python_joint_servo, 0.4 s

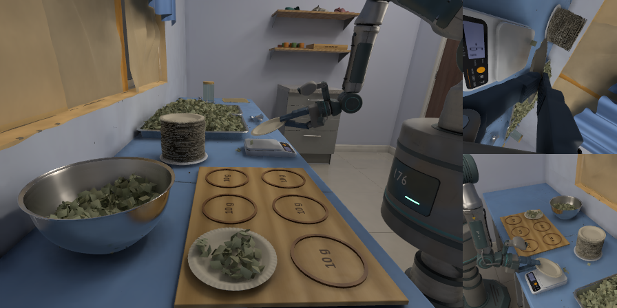R joints 77 54 121 -66 -68 87, 356 -462 135, 92 -20 -34, 36 5 93, 1. Torso joints 221. Base. Camera 617 531 342, -6 -94 -33, -100 5 3
arm.servo_j([1.338, 0.948, 2.114, -1.153, -1.190, 1.522])
arm.gripper.move(0.001)
torso.move(0.221)
base.move(0.000, 0.000, 0.000)

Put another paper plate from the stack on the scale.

arm.servo_j([1.400, 1.037, 2.057, -1.268, -1.309, 1.610])
arm.gripper.move(0.000)
